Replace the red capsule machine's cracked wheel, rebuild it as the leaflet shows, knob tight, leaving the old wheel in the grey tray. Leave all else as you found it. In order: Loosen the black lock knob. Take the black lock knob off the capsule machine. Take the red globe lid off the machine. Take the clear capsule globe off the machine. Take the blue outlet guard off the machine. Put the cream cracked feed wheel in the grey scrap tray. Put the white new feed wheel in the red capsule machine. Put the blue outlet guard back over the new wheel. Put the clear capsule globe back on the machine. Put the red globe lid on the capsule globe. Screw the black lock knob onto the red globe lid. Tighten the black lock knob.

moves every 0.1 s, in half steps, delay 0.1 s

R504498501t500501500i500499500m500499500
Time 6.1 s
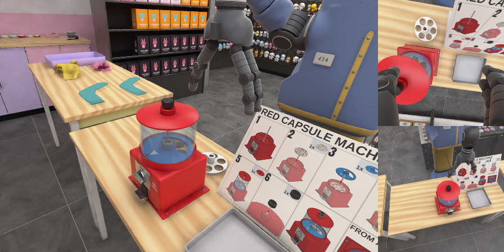C528 R519543372501600500571500429152t500408677i515590678m485590678e498428477

R501496496500504500500t500509500i500491500m500491500
R498496489500512500500t500512500i500488500m500488500
R497496483500522500500t500511500i500489500m500489500
R495496479500530500500t500509499i500490499m500490499
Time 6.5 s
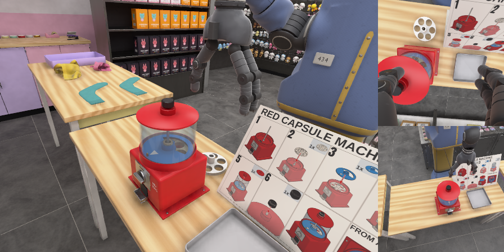C528 R518543371501600500567500425139t500418677i515580679m485580679e498428476

R494496477500534502500t500507499i500489499m500489499
R492496476500536502500t500506500i500489500m500489500
R493496479500536500500t500506500i500488500m500488500e499508484
R493496479498536500500t500507500i500488500m500488500
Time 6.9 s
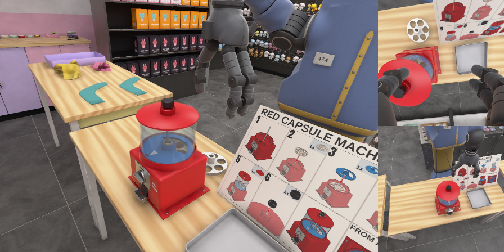C528 R516542366501600501546500411118t500427677i515567678m485567678e497430472

R493496481500536502500t500508500i500488500m500488500
R493496481500536502500t500508500i500488500m500488500
R493496479500536500500t500509500i500495500m500495500
R493496479500536500500t500509500i500495500m500495500e497510483
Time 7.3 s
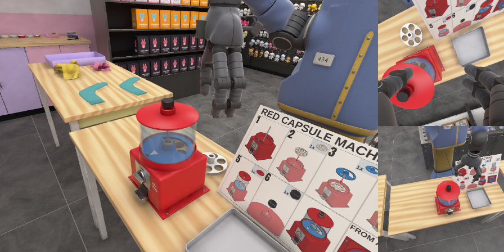C528 R514542361500600500521500402095t500436677i515553678m485553678e497431468

R493494479500536500500t500509500i500496500m500496500e507498483
R495496481500536502500t500509500e517486484
R495494479498536502500t500501500i500497500m500497500e515488484
R495494479498536502500t500512499i500488499m500488499e505500483
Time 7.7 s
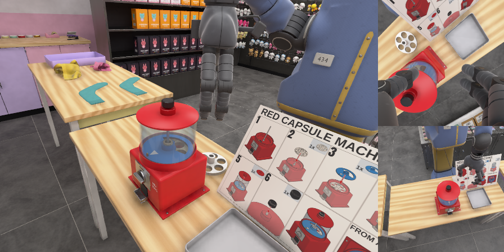C528 R512542357500600500494500400080t500446677i515549678m485549678e499431464

R493496479500536500500t500502500i500498500m500498500e497510479
R491498478500536500500t500513499i500492499m500492499e496516477
R492496476500534500500t500499500i500505500m500505500e497514479
R494496477500534502500
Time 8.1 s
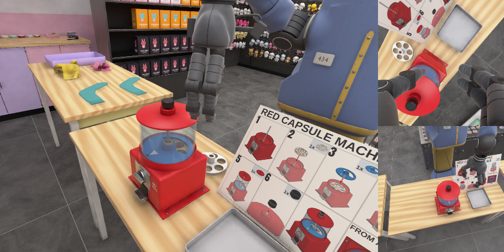C528 R510541352500600500468500405066t500454676i515543678m485543678e500431461

R495496481500528502500
R496496485500522500500
R497496491500512500500
hold
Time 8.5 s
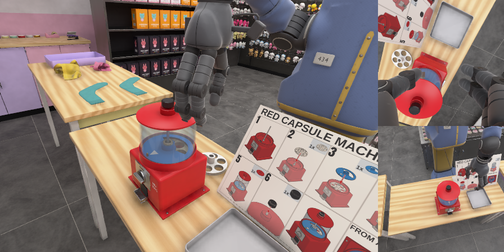C528 R508541348500600501450501413074t500451676i515547678m485547678e500433457

hold
hold
hold
R504496499
R506494499
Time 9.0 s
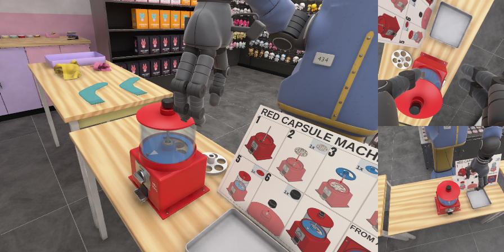C528 R508541348500600500450500413074t500451676i515547678m485547678e500433456

hold
hold
hold
B500500498
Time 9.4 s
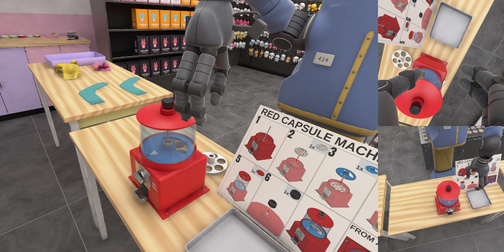C528 R509541348500600500450500413074t500451676i515547678m485547678e500433456

B500500488
B500500470
B500500454
R502496502498502500500 B500500447
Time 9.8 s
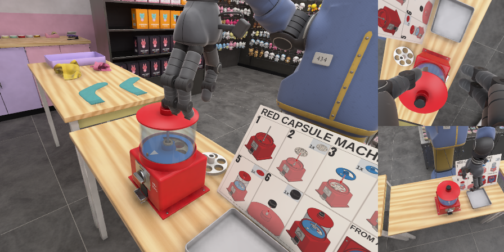C528 R502541357500600501445501416074t500451676i515547678m485547678e500433463

B500500448
R504498499 B500500458
B500500475
hold
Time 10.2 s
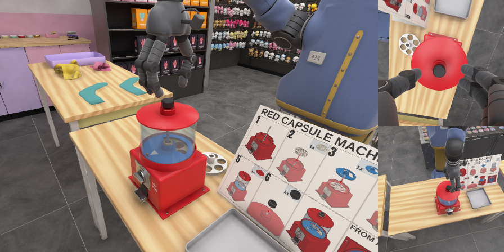C528 R487541380500600500434500425074t500451676i515547678m485547678e500433487

hold
hold
hold
R504498503t500501500i500499500m500499500
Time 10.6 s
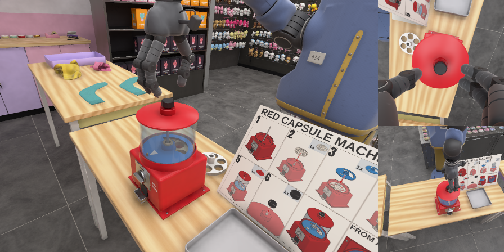C528 R487541380500600500433500425074t500451676i515547678m485547678e500433489

R504504501t500509500i500491500m500491500
R504512501t500512500i500488500m500488500
R502516500t500512500i500488500m500488500
R502516502t500501500i500499500m500499500
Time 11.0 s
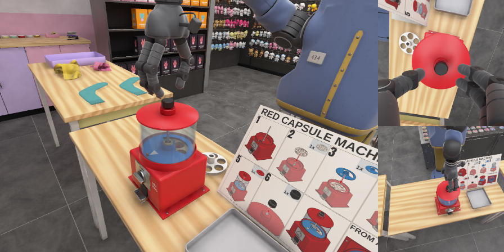C528 R487543381500600500433500425057t500460676i515539678m485539678e499434489

R504514503t500508498i500494499m500494499
R504514503t500503500i500497500m500497500
R504514503t500504500
R504516501t500501500
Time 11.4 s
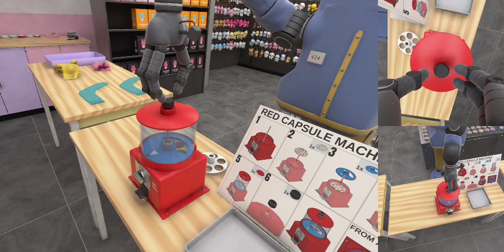C528 R487546381500600500433500425045t500466676i515534677m485534677e498436489

R502514500t500513497i500490498m500490498
R502514498t500502500i500498500m500498500
R502514498t500502501i500496500m500496500
R502514498t500501501i500498501m500498501
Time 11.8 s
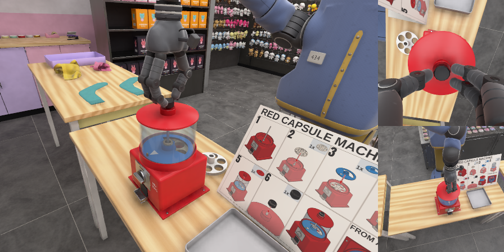C528 R487550381500600500433500425034t500472675i515529677m485529677e496438489

R502508498t500510498i500492499m500492499e499504496
Rt500501500i500499500m500499500
Rt500497501i500501501m500501501
Rt500497501i500498501m500498501
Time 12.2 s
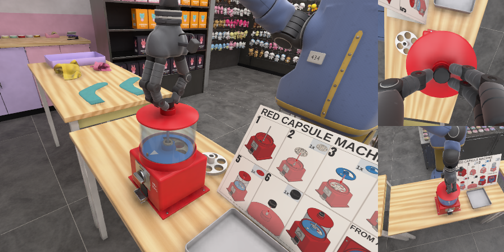C528 R487552381500600500433500425029t500474676i515525677m485525677e496439488

hold
Ri500495500m500495500
Ri500495500m500495500
Ri500495500m500495500
